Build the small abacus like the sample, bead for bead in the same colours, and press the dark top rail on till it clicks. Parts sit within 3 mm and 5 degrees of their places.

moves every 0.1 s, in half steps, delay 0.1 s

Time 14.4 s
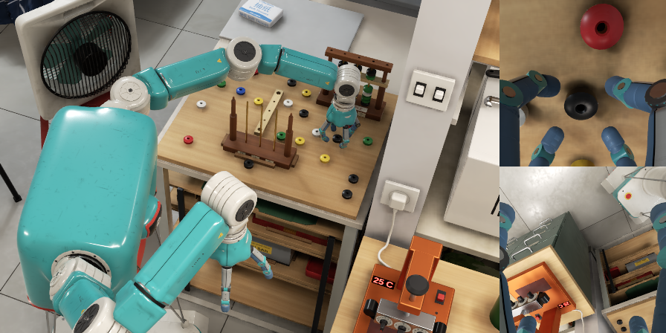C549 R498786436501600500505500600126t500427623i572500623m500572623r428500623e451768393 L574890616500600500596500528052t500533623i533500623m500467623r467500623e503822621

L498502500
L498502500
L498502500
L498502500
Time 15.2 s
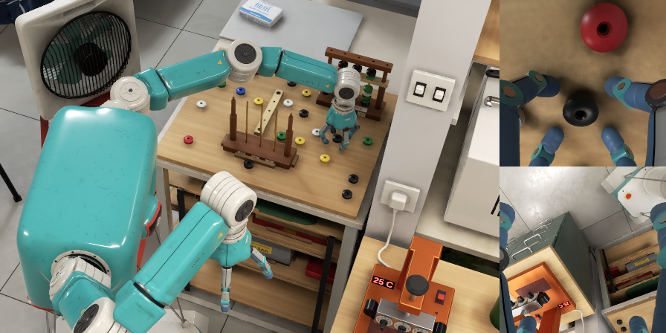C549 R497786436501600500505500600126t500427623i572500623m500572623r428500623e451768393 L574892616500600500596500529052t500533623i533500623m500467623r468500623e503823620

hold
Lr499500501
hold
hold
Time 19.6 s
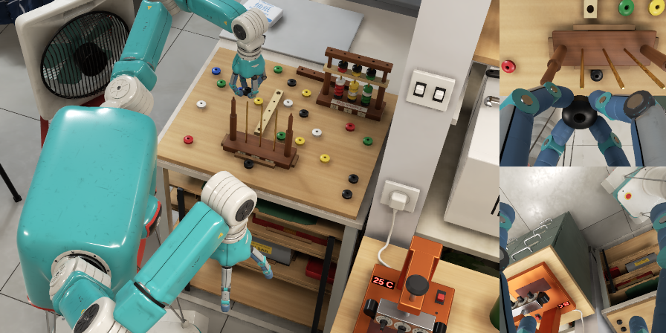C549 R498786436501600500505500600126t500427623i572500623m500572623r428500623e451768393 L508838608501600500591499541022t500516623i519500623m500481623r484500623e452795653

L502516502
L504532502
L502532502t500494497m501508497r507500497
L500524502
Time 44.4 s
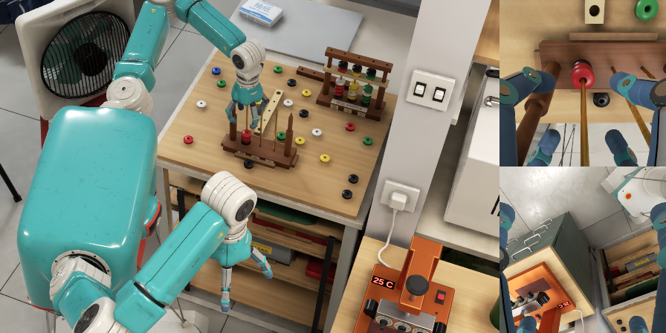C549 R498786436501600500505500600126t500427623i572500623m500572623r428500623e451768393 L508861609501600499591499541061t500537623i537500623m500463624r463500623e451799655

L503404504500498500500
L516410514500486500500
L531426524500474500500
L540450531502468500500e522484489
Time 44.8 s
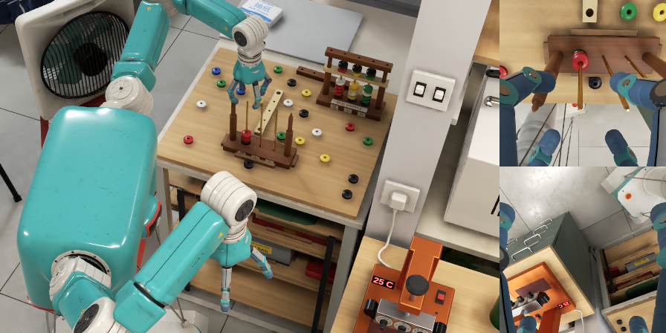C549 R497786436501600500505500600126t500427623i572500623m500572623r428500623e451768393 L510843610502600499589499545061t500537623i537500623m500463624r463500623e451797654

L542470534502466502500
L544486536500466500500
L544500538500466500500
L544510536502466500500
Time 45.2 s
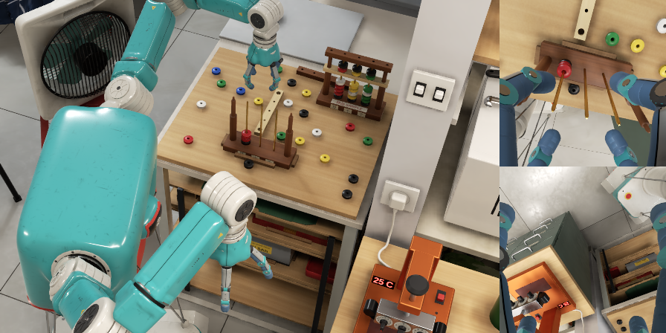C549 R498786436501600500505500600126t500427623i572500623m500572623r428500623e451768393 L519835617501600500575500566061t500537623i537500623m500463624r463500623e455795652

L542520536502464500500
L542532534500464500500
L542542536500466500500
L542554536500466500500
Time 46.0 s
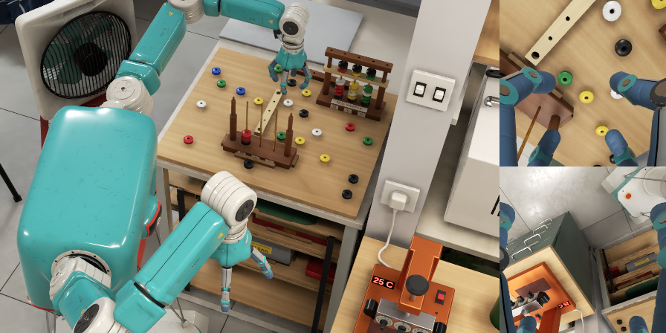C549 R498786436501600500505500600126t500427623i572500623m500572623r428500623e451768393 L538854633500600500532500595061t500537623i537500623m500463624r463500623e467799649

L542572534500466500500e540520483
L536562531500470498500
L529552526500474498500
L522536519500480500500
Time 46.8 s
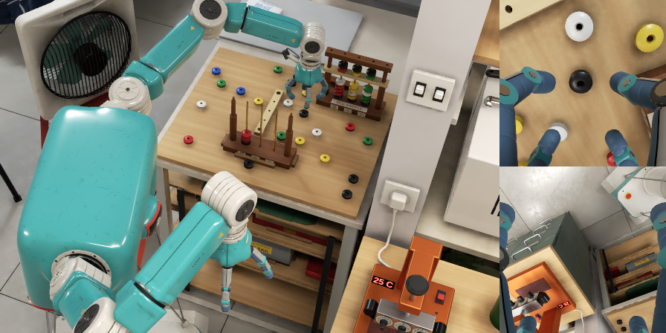C549 R498786436501600500505500600126t500427623i572500623m500572623r428500623e451768393 L551876643500600500497500600061t500537623i537500623m500463624r463500623e480807644

hold
hold
hold
L500514498498500500500t500495500i496500500m500506499r505500500
L501534496
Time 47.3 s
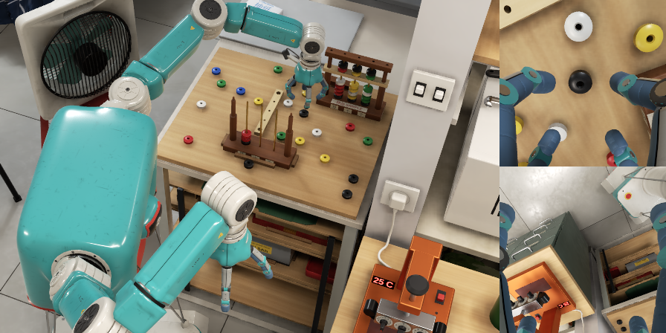C549 R498786436501600500505500600126t500427623i572500623m500572623r428500623e451768393 L551876643500600500497500600061t500537623i537500623m500463624r463500623e480807644

L499546496t500495500i495500500m500505500r505500500
L499546496t500495500i496500500m500505500r505500500
L498542498t500495500i496500500m500504500r505500500
L500534500t500495500i496500500m500505500r505500500
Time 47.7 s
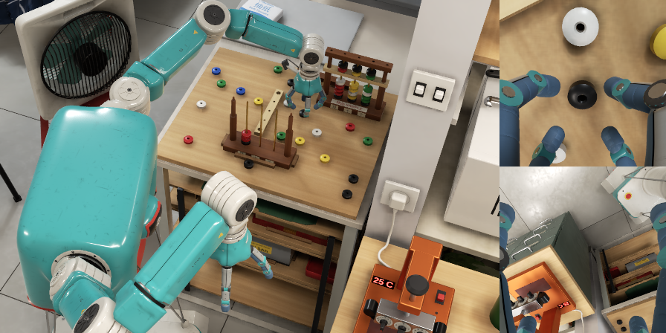C549 R498786436501600500505500600126t500427623i572500623m500572623r428500623e451768393 L551886642500600500497500600048t500531623i532500623m500469623r468500623e482811644

L498524500t500495500i496500500m500505500r505500500
L498512500t500495500i496500500m500505500r505500500
L498506500t500495500i496500500m500505500r505500500
Lt500495500i496500500m500505500r505500500
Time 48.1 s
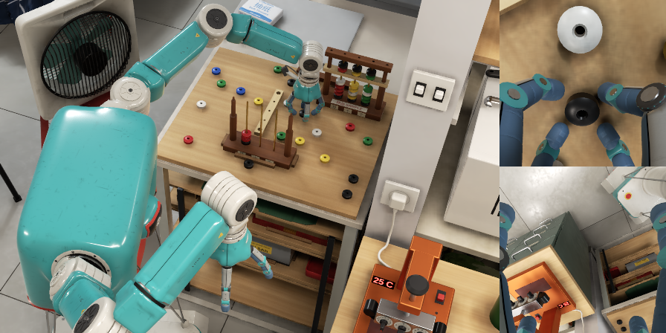C549 R498786436501600500505500600126t500427623i572500623m500572623r428500623e451768393 L551892642500600500497500600037t500525623i528500623m500474623r474500623e483813643

Lt500495500i496500500m500505500r505500500
L498498500t500495500i496500500m500505500r505500500
Lt500495500i496500500m500505500r505500500
Lt500495500i496500500m500505500r505500500
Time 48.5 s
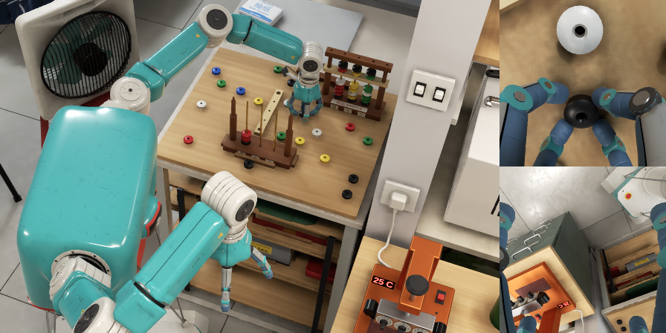C549 R498786436501600500505500600126t500427623i572500623m500572623r428500623e451768393 L551892642500600500497500600026t500519623i524500623m500480623r479500623e483814643

Lt500500499i496500500m500501500r505500500
L498496500t500501500i496500501r505500500
L498486500i496500500m500500499r501500499
L496472498500504500500t500498499i499500499m500504498r503500498
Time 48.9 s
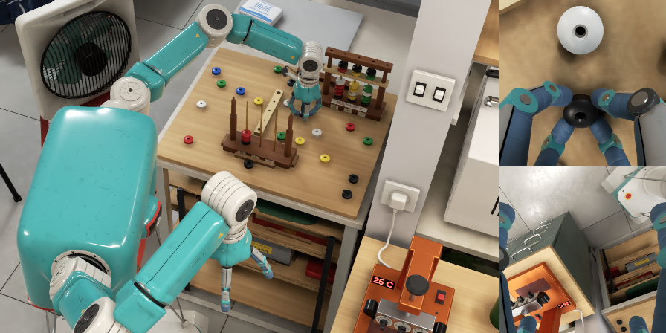C549 R498786436501600500505500600126t500427623i572500623m500572623r428500623e451768393 L551892642500600500497500600025t500519623i520500624m500480624r483500624e483813643

L491454491500508498500t500494497i493500496m500509496r508500496
L486440486500512498500t500493497i492500496m500510496r510500496
L477426475500522500500
L470420466500532502500t500495498
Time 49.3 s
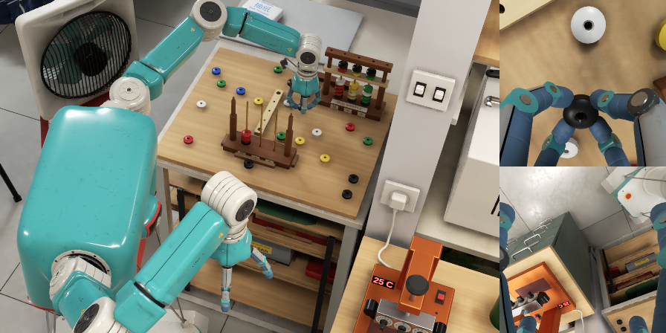C549 R498786436501600500505500600126t500427623i572500623m500572623r428500623e451768393 L549881640501600500505500600022t500517623i519500623m500482623r484500623e479809645

L465420461500536500500
L463424459500536500500e464464510
L461426459498536502500
L463426459498538502500
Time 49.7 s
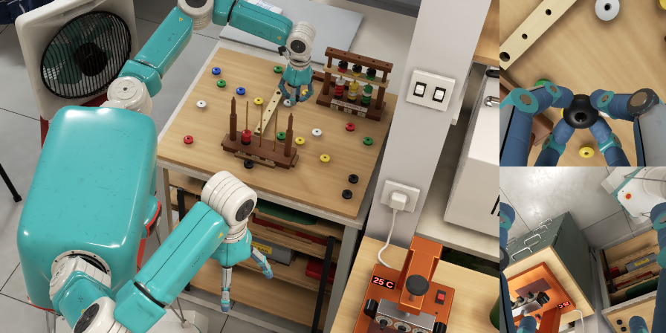C549 R498786436501600500505500600126t500427623i572500623m500572623r428500623e451768393 L542865631500600500531500595022t500517623i519500623m500482623r484500623e472802647

L463428459500538500500
L463430459500536500500
L463432459500536500500
L463438459500536500500
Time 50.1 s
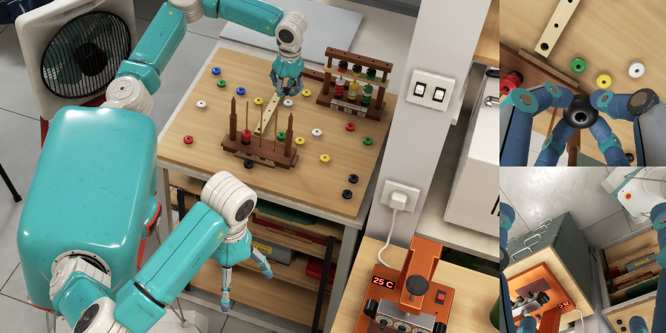C549 R498786436501600500505500600126t500427623i572500623m500572623r428500623e451768393 L534850622500600500556500583022t500517623i519500623m500482623r484500623e466797649

L463446459498538502500
L463456459498538502500
L463468461500536500500
L463476461500536500500
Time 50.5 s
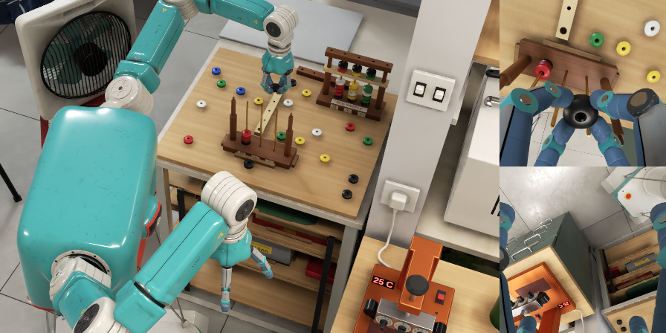C549 R498786436501600500505500600126t500427623i572500623m500572623r428500623e451768393 L526839613500600500577500564022t500517623i519500623m500482623r484500623e463795649

L468484466500532500500
L474492470500526502500
L479496477500520502500
L486498484498514500500
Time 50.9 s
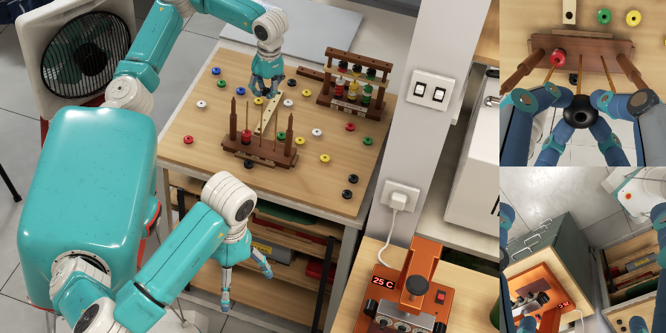C549 R498786436501600500505500600126t500427623i572500623m500572623r428500623e451768393 L519837606499600500589500545022t500517623i519500623m500482623r484500623e462794650

L493498493498508500500
L496498498
L498498500
hold
L498502500
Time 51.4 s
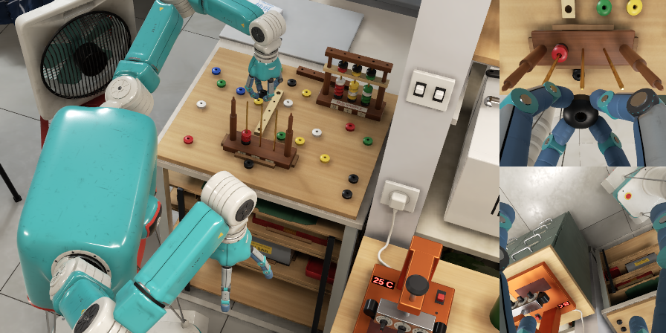C549 R498786436501600500505500600126t500427623i572500623m500572623r428500623e451768393 L518837605499600499591501541022t500517623i519500623m500482623r484500623e461794650

L498518500502500498500
L498534498504500497500
L498534498504500497500
L498524500i493500498m501509497r509500496
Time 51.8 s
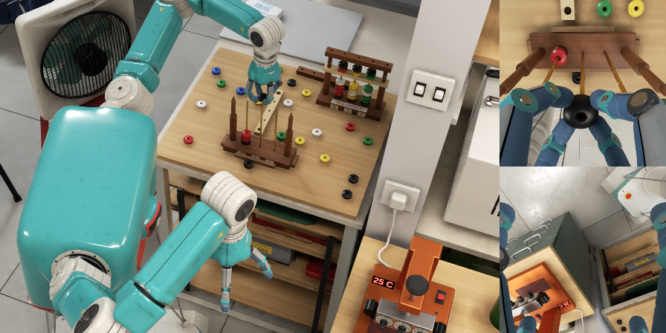C549 R498786436501600500505500600126t500427623i572500623m500572623r428500623e451768393 L518841605501600501591499540022t500517623i519500623m500482623r484500623e461794650

L498518500502500498500m501509497e498498500
L500518500m501509497
L500524500m501509496
L498538500m501509496
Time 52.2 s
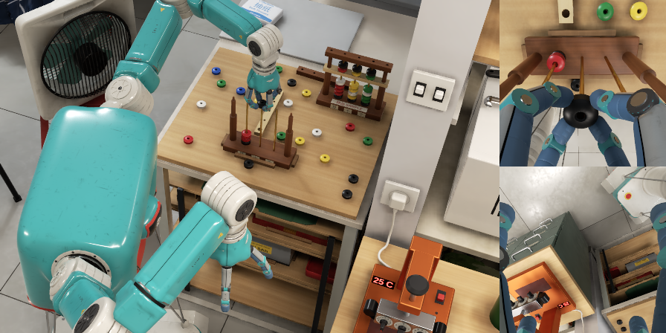C549 R498786436501600500505500600126t500427623i572500623m500572623r428500623e451768393 L518847604502600503591497541022t500517623i519500623m500482623r484500623e461795650

L498558500m501509496
L498576500m501509496
L498572500i493500497m502509496
L498556500m502509496
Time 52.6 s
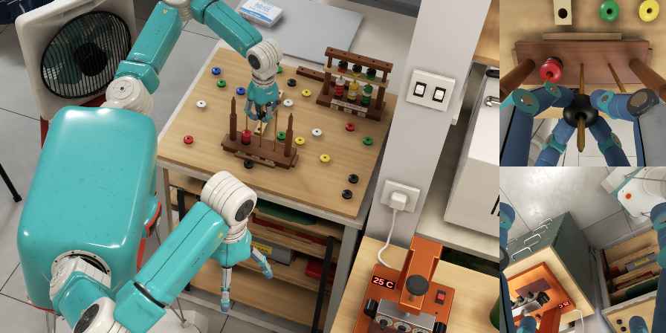C549 R498786436501600500505500600126t500427623i572500623m500572623r428500623e451768393 L518859604502600503591497541022t500517623i519500623m500482623r484500623e463798651

L498528500m502509496
Lm502509496
L500498502m502509496
Lm502509496
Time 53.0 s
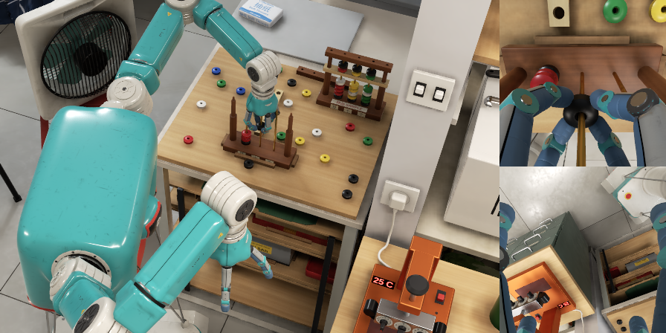C549 R498786436501600500505500600126t500427623i572500623m500572623r428500623e451768393 L518867604502600503591497540022t500517623i519500623m500482623r484500623e464799651

Lt500496499i495500498m501507497r507500497
L498496500t500499499i498500499m500502499r502500499
Lt500501500i501500500m500499500r499500500
Lt500502500i502500500m500498500r498500500
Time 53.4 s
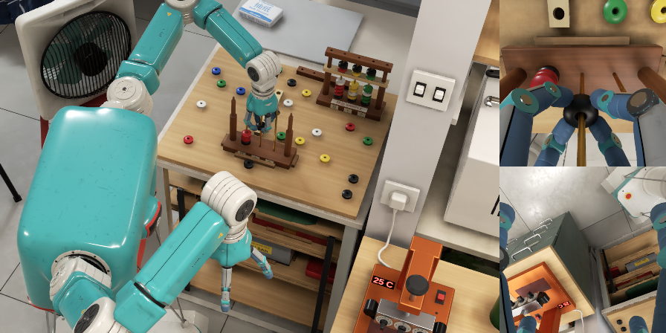C549 R498786436501600500505500600126t500427623i572500623m500572623r428500623e451768393 L518867605502600503591497541023t500518623i520500623m500481623r484500623e464800651

Lt500503500i503500500m500497500r497500500
Lt500504500i504500500m500496500r496500500
Lt500507500i507500500m500493500r491500500
Lt500506500i505500500
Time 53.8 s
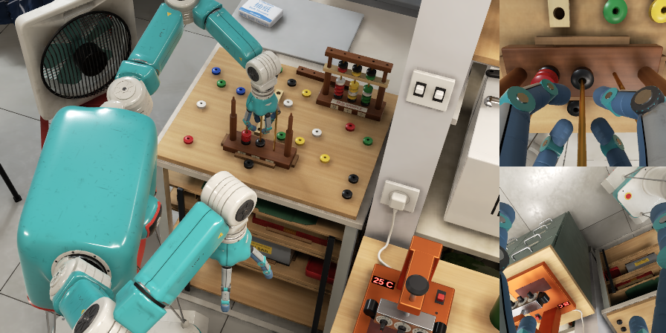C549 R498786436501600500505500600126t500427623i572500623m500572623r428500623e451768393 L518867605502600503591497541030t500521623i523500623m500478623r480500623e464799651

Lt500505500
hold
hold
Lr499500500
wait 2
L500496500
L500486500
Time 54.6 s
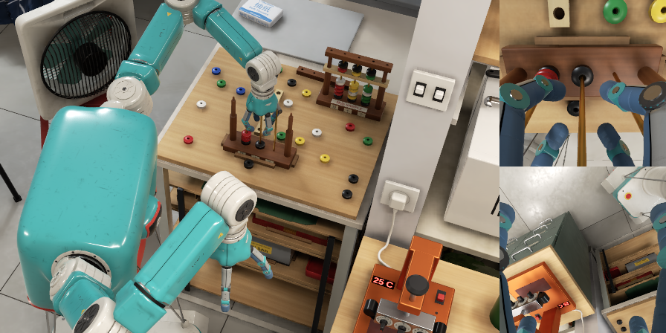C549 R498786436501600500505500600126t500427623i572500623m500572623r428500623e451768393 L518867605502600503591497541041t500527623i527500623m500473623r473500623e464799651

L498470500
L498452500
L498438500
L500418500
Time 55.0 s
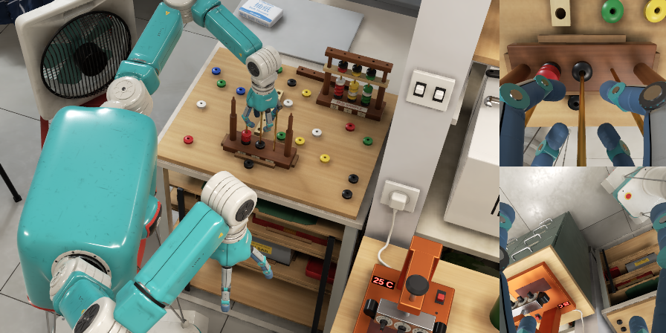C549 R498786436501600500505500600126t500427623i572500623m500572623r428500623e451768393 L518861605502600503591497541041t500527623i527500623m500473623r473500623e463798651

L503406506e491476495
L513408524
L523420543
L536450565
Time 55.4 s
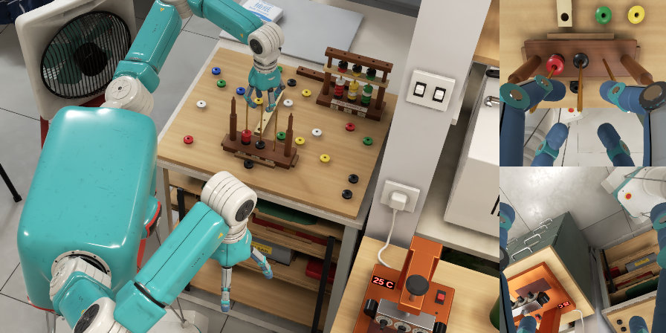C549 R497786436501600500505500600126t500427623i572500623m500572623r428500623e451768393 L519843607502600503591497541041t500527623i527500623m500473623r473500623e461794650

L546478581498500502500
L549500587
L549510587
L549516587
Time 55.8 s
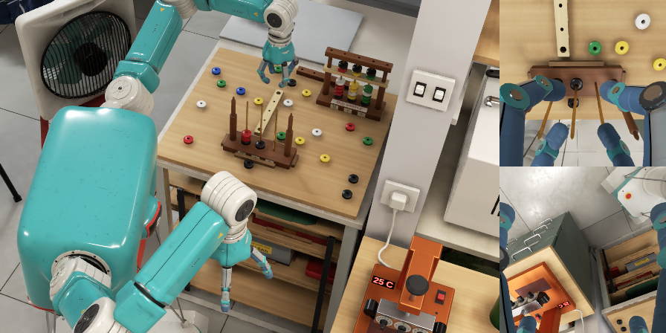C549 R498786436501600500505500600126t500427623i572500623m500572623r428500623e451768393 L529837623501600501591499541041t500527623i527500623m500473623r473500623e462795650

L549516587500498500500
L547516589e532504488
L547516587
L548518585500500498500
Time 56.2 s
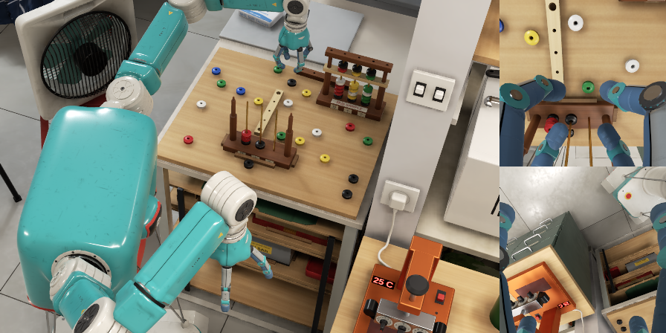C549 R498786436501600500505500600126t500427623i572500623m500572623r428500623e451768393 L540841642500600501591500541041t500527623i527500623m500473623r473500623e468797648

L546528582
L539546570500500500500
L531566554
L518584535
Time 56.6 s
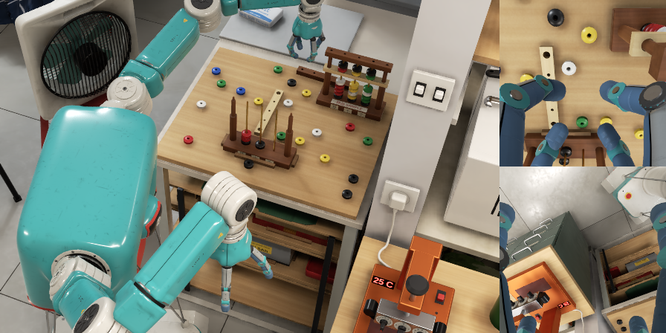C549 R498786436501600500505500600126t500427623i572500623m500572623r428500623e451768393 L550848658500600500591500541041t500527623i527500623m500473623r473500623e479801643

L510592519500500498500
L505584511
L503570508
L501550506
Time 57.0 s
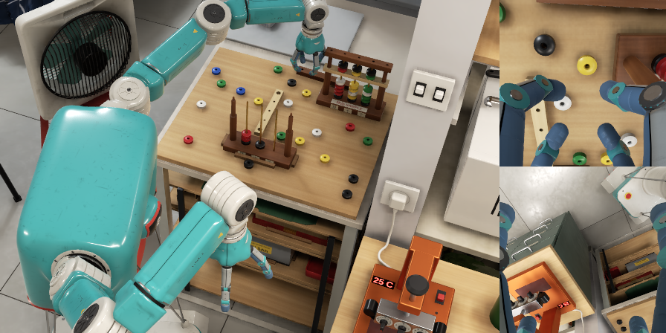C549 R498786436501600500505500600126t500427623i572500623m500572623r428500623e451768393 L553868664500600500591500541041t500527623i527500623m500473623r473500623e483810642

L502534502
L500516500
hold
L498496502
